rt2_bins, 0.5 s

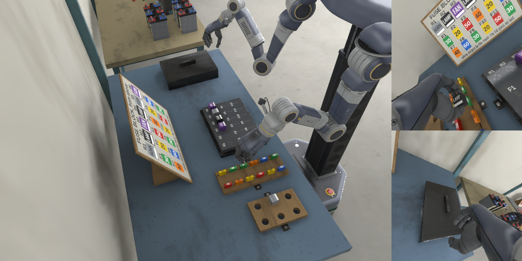R 383 -450 167, 0 1 -100, 83 -56 0, 30, tips 15 25 124, 21 69 125, 4 69 125, -12 70 122, -28 72 109. L 479 205 101, 1 0 -100, -100 -1 -1, 23, tips 15 -28 124, 24 -65 126, 6 -66 125, -10 -42 56, -22 -42 51. Base. Camera 785 795 993, -13 -65 -75, -95 29 -8

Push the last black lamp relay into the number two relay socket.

0 128 128 128 128 128 128 174 128 128 128 128 128 128 128 128 128 128 128 128 128 128 128 140 37 127 127 128 130 234 128 128 128 128 128 128 128 128 128 128 128 128 128 128 128 128 128 128
